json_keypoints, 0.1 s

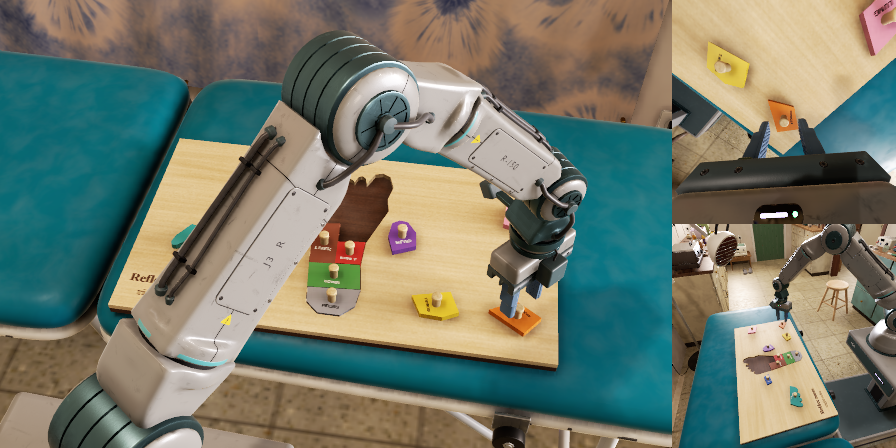R 465 -370 792, 1 0 -100, 77 -63 1, 40. Camera -279 -288 1733, 65 15 -74, 21 -98 -1
{"arm": {"points": [464.8, -369.3, 911.8, 442.1, -350.5, 791.6, 488.8, -388.9, 792.0]}}

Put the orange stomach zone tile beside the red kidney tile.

{"arm": {"points": [464.9, -369.4, 896.6, 442.2, -350.6, 776.5, 488.8, -388.9, 776.8]}}
